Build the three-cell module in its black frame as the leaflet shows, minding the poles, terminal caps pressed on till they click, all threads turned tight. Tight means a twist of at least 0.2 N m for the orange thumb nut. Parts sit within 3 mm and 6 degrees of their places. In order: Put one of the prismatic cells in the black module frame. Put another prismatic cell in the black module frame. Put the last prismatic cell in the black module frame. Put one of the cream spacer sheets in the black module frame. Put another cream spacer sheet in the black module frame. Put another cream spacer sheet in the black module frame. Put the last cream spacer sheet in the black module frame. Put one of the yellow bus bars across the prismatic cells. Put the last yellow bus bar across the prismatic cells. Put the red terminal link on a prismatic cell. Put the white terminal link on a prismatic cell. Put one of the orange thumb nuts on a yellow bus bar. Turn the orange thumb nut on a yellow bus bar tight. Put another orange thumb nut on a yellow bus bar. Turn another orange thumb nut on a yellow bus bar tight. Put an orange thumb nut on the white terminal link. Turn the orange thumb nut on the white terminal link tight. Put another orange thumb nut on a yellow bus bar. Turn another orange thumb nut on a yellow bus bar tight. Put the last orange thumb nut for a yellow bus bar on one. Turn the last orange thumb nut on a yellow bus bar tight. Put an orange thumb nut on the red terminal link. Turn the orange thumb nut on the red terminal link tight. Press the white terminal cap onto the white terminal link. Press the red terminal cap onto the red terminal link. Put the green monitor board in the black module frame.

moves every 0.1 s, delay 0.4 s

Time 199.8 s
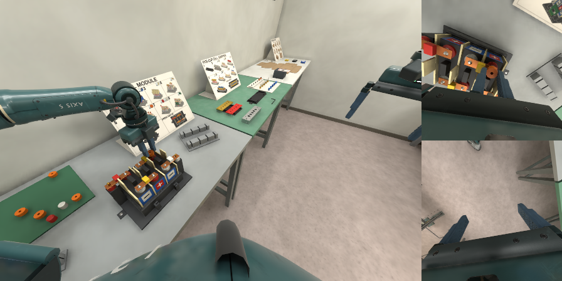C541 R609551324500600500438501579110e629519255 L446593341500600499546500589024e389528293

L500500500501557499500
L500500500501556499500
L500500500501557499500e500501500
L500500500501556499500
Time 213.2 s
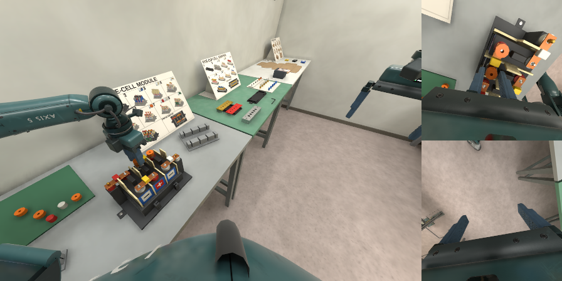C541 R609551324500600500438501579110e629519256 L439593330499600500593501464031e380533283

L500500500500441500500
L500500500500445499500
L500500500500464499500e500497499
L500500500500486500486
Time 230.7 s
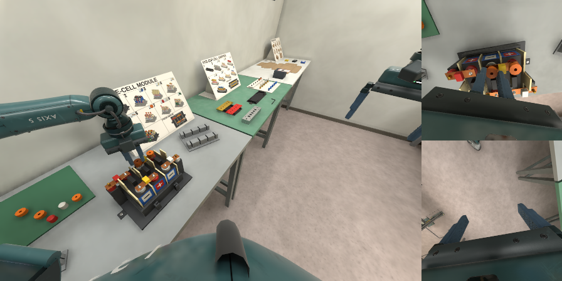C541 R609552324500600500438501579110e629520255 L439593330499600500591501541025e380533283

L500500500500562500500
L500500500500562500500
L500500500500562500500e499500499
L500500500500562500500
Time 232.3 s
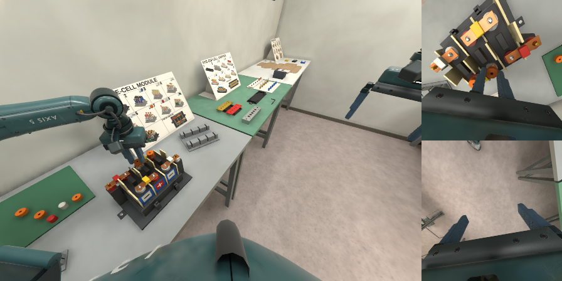C541 R609552324500600500438501579110e629520255 L439593330499600500400499501025e380534283

hold
hold
hold
L500500500500476500500
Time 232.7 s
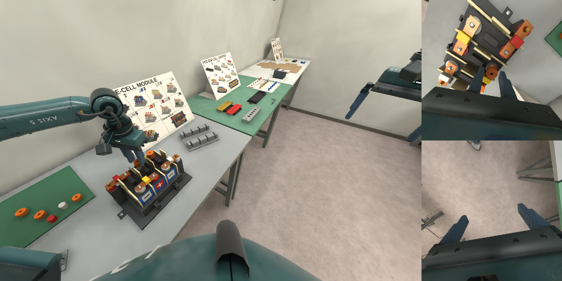C541 R609552324500600500438501579110e629520255 L439593330499600500403499523032e380534283

L500500500500451500500e500498500
L500500500500440500500
L500500501500440500500
L500500500500440499500e500498499
L500500500500440499500
L500500500500439500500
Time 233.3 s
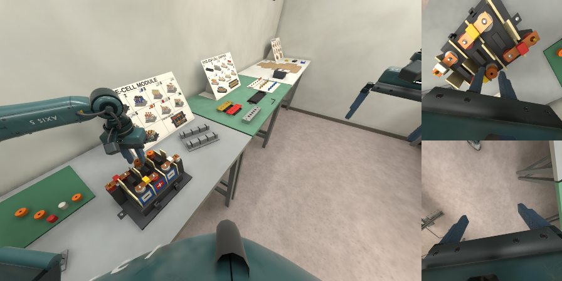C541 R609552324500600500438501579110e629520255 L439593330499600500401499490032e380534283

L500500500500440500500
L500500500500440500500e500498500
L500500500500439500500
L500499500500440500500
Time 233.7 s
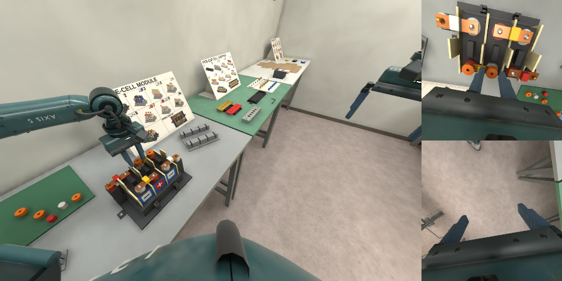C541 R609551324500600500438501579110e629519256 L439593330500600500444500417032e380533283

L500500500500440500500
L500500500500439499500e500497499
L500500500500439499500
L500500500500440500500
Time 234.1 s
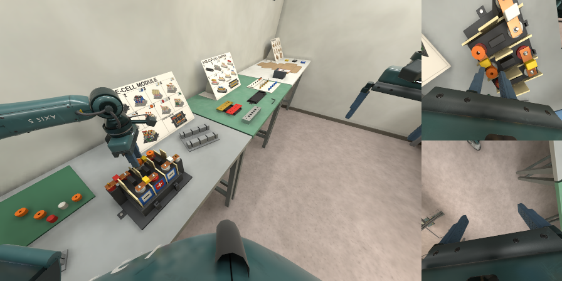C541 R609552324500600500438501579110e629520256 L439593330499600500529500404032e380533283

L500500499499439500500
L500500500499440500500e501498501
L500500500500440500500
L501500500500439500500
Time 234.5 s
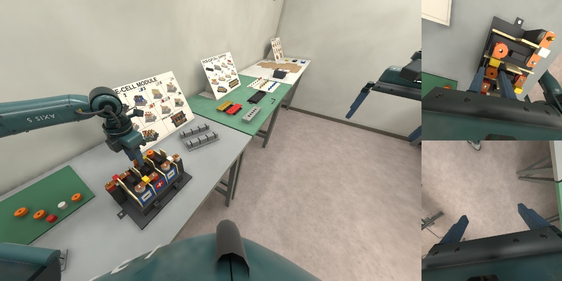C541 R609551324500600500438501579110e629519256 L439592331500600500592500460032e380532283

L500500500500444500500
L500500500500464500500
L500500500500486500469
hold
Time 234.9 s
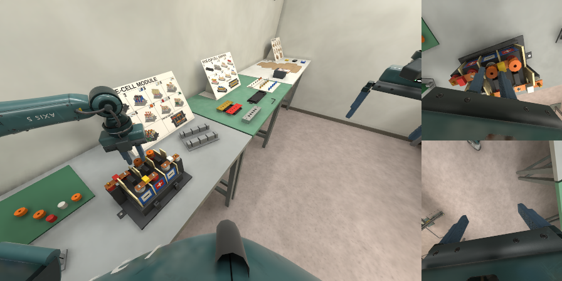C541 R609551324500600500438501579110e629519256 L439592330499600500589501545032e380532283

hold
hold
L500500500500505500500
L500500500500525500500e500498500
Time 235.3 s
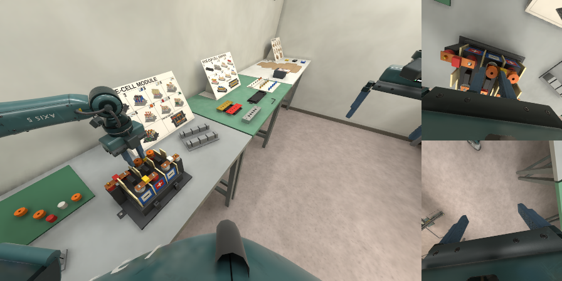C541 R609551324500600500438501579110e629519256 L439592330499600500553500585027e380532283

L500500500500547500500
L500500500500559500500
L500500500500562500500e500500500
L500500501500561500500
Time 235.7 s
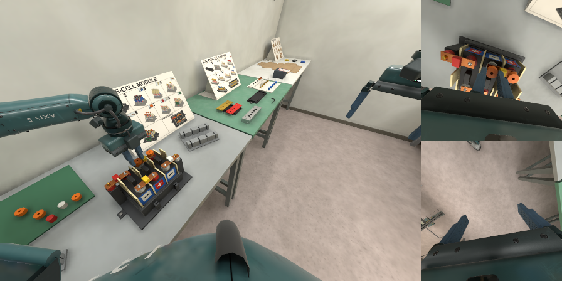C541 R609551324500600500438501579110e629519256 L439592330500600500555500584024e380532283

L500500501501562500500
L500500500501561500500e500498499
L500500500500561500500
L500500500500561500500
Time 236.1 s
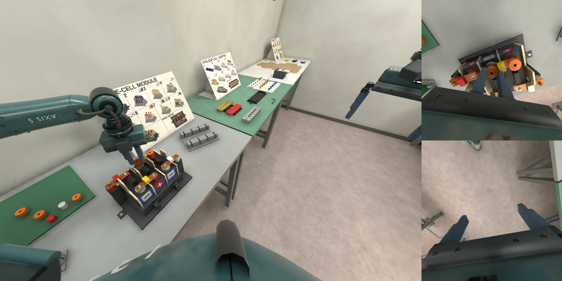C541 R609552324500600500438501579110e629520255 L439593330500600500597501522024e380533283

L501500500500561500500
L501500500500562500500
L501500500500563500500e500498500
L501500500500561499500
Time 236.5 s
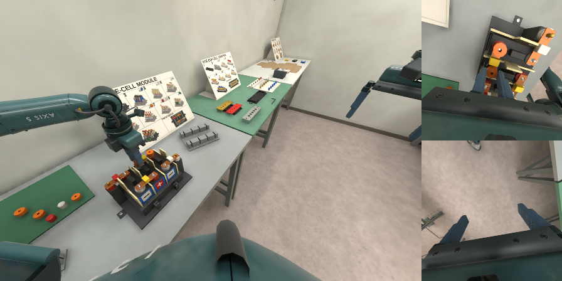C541 R609551324500600500438501579110e629519256 L438592330499600500578500438024e380532283

L501500500500562500500
L501500500500561500500
L501500500500562500500
L501500500500563499500e499500499
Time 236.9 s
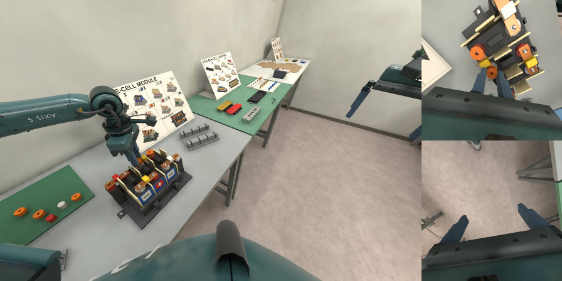C541 R609551324500600500438501579110e629519256 L439592330499600500501500400024e381532283

L500500500500558499500
L500500499500537500500
L500500499500516500500
hold
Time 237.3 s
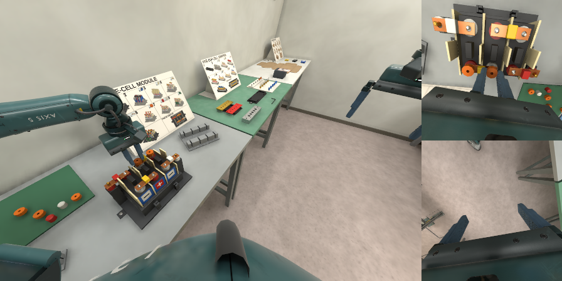C541 R609551324500600500438501579110e629519256 L439592330499600500423499436024e380533283

hold
L500500499500502500510
L500500499500502500508
L500500500
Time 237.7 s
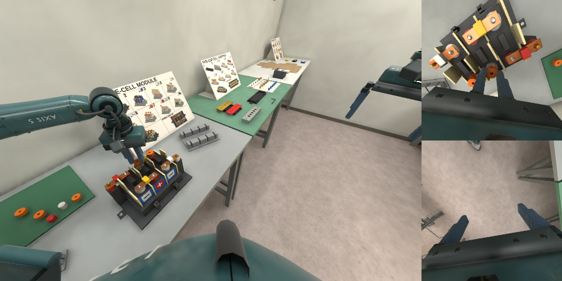C541 R609552324500600500438501579110e629519255 L439593330499600500401499485024e380534283

hold
L500499501
L500492500
L500484500
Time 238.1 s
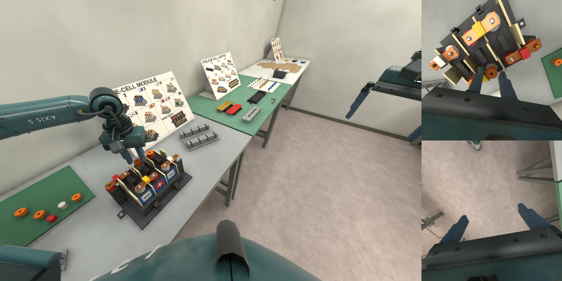C541 R609551324500600500438501579110e629519256 L439593330499600500401499487033e380534283

L500480500
L500482500
L500489500
L500496500
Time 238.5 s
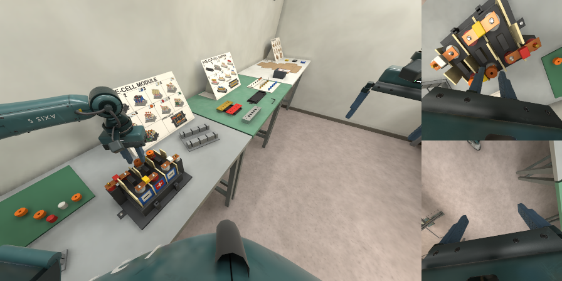C541 R609551324500600500438501579110e629519255 L439592330499600500401499487032e380533283

hold
hold
B500500503
B500500514
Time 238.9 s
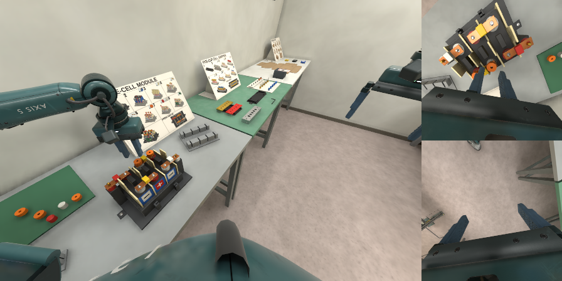C541 R609551324500600500438501579110e629519256 L439585330499600500401499487032e380532282

B500500528
B499500543
B499500555
B498500566
B498501571
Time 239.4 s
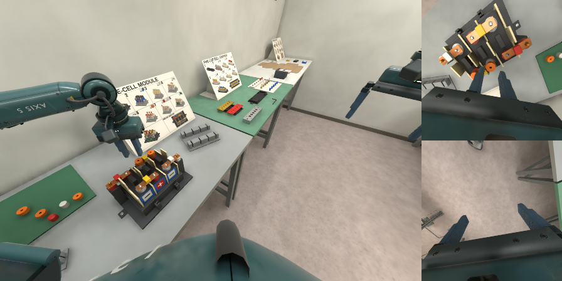C541 R609552324500600500438500579110e629519256 L439585330499600500401499487032e380532283

B498501575
B499500575
B499500571
B499500564
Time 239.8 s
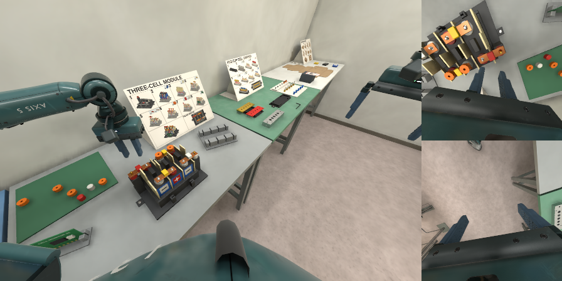C541 R609551324500600500438501579110e629519256 L439585330499600500401499487032e380532283

B499501555
B499500543
B499500530
B499500514
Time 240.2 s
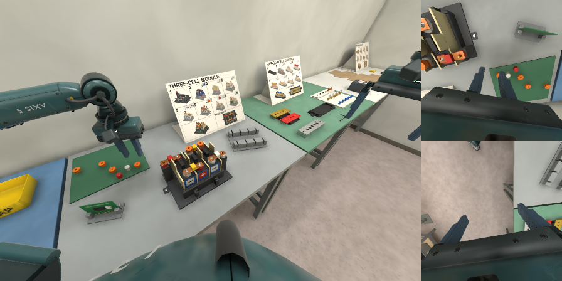C541 R609551324500600499438501579110e629519256 L439585330500600500401500487032e380532282

hold
hold
hold
hold
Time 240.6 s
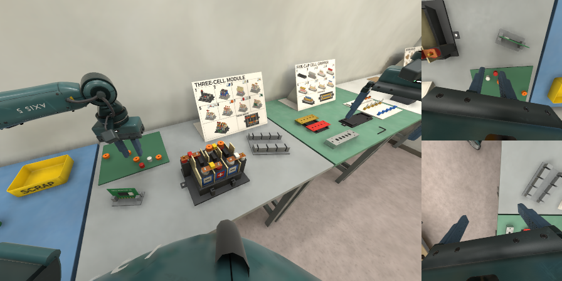C541 R609551324501600499438501579110e629519256 L439585330500600500401500487032e380532282

hold
L502510512500483500506
L505520524500466500500
L507526531499457500500
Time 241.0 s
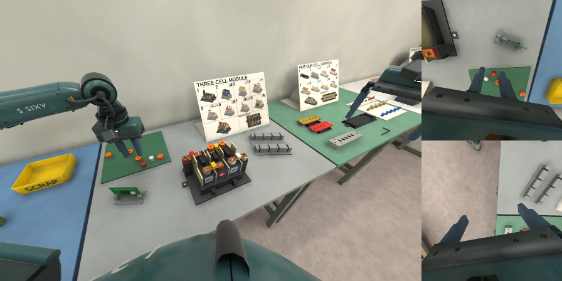C541 R609551324500600500438501579110e629519255 L439585330499600500401499487032e380532283

L507527532500454499500
L507527532500454499500e518504521
L506527532500454500500e519505521
L507526533500454500500
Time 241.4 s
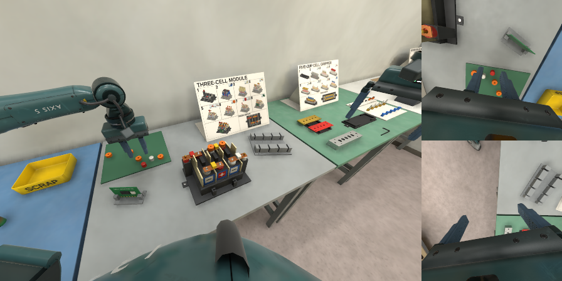C541 R609551324500600500438501579110e629519255 L440590337499600500410499457038e382532286

L507528531500456500500
L505529525501464500500
L503527517501475500500
L501516508501488500500
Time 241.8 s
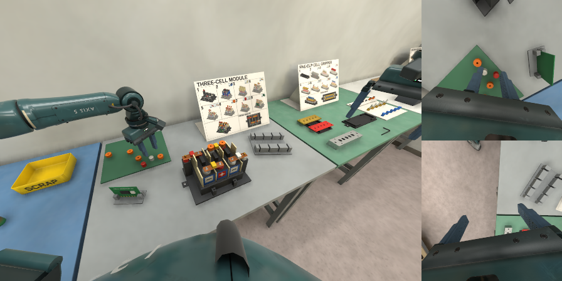C541 R609551324500600500438501579110e629520256 L443601350500600499456499410038e390535295

L501506502
hold
L500500500500500500500
hold
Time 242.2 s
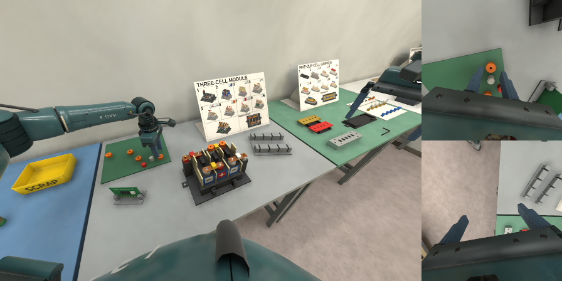C541 R609552324500600500438501579110e629520255 L445613359500600499500499400038e398540302

hold
L500506500500498500500
L499512500500496500500
L498515499
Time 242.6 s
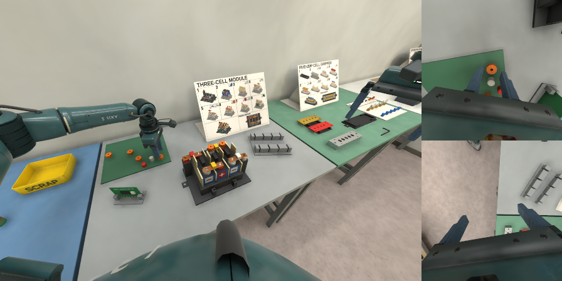C541 R609552324500600500438501579110e629520255 L445613360500600500502500400038e399541303

L499512499
L500507500500499500500
L500503500500499500463
hold
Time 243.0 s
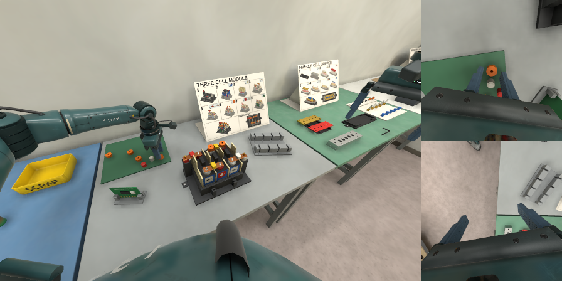C541 R609552324500600500438501579110e629520255 L445616360500600500505500400038e399542303

hold
hold
hold
hold
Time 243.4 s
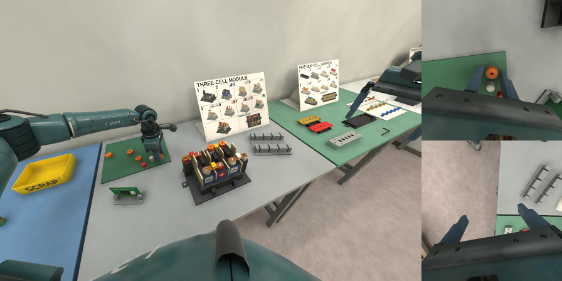C541 R609552324500600500438501579110e629520255 L445619360500600500506500400033e399544303

L501497500
L502484500500499500500
L506470499500496500500
L518461495500487500500
L531458490500479500500e507480505
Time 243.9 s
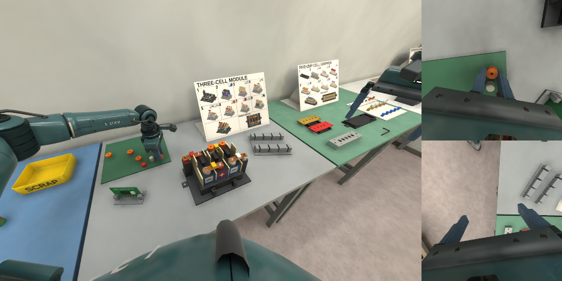C541 R609552324500600500438501579110e629520255 L445619360500600500506500400025e399544303

L539457488500473500500e513477508
L540459488499471500500
L541462487499470500500
L545463486499468499500
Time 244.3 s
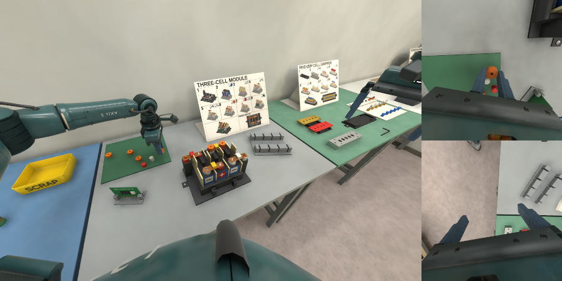C541 R609552324500600500438501579110e629520255 L450606358500600500519500402025e399540303

L550474484499465500500
L554485483499462500500
L556494482499460500500
L556498483500459499500
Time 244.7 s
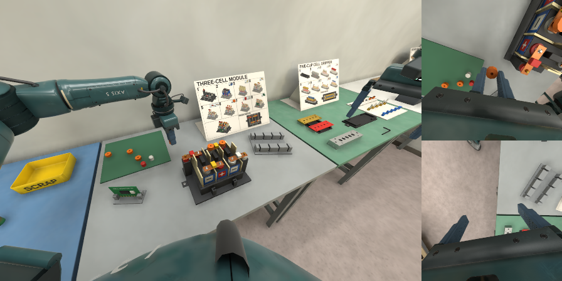C541 R609551324500600500438501579110e629519256 L467588353500600500557500418025e405530306

L556500483500459500500
L557500482499459500500
L557500482499459500500
L552502483500462499500e544493503
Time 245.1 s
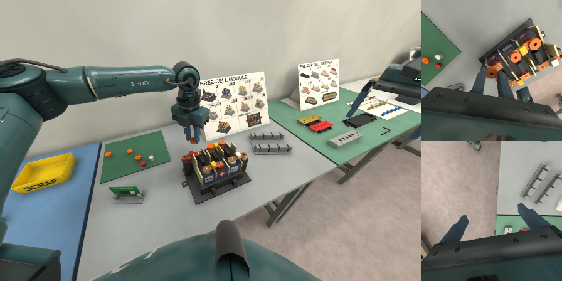C541 R609551324500600500438501579110e629519256 L489583345500600500592500460025e419525312

L539510487500471500500
L523516493500482500500
L510514497
L502505499500498499500
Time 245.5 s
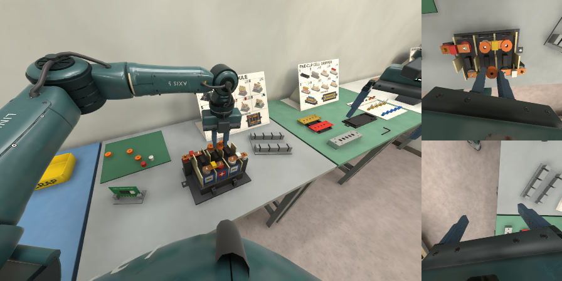C541 R609551324500600500438501579110e629519256 L513583338500600500598501518025e438523316

L500500500
hold
L500501501
L500504501500500501500
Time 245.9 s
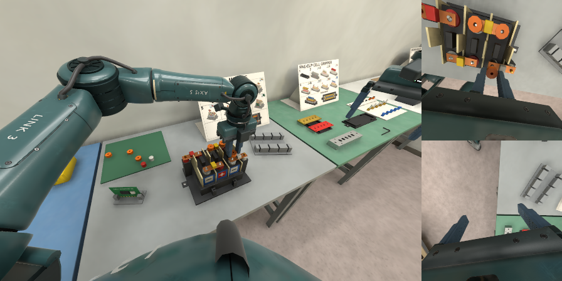C541 R609551324500600500438501579110e629519255 L521588335500600500592500539025e449524316

L500508501
L500510501500500501500
L500510500
L500506500
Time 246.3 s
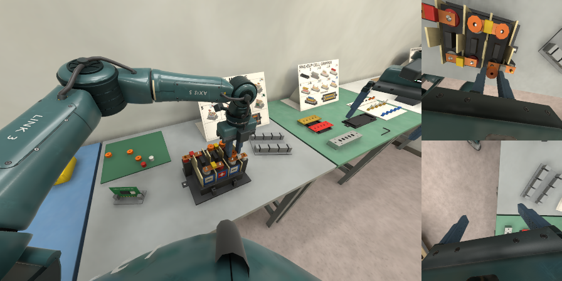C541 R609551324500600500438501579110e629519256 L521588335500600500592500540025e448524316

hold
hold
L499501500500524500500
L499501500500548500500
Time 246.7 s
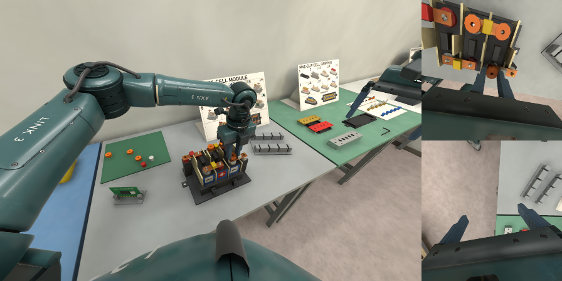C541 R609551324500600500438501579110e629519256 L521592335499600500592501540025e450526317

L499501500500558500500
L499501500500559499500
L499501500500560499500
L499501500500560499500
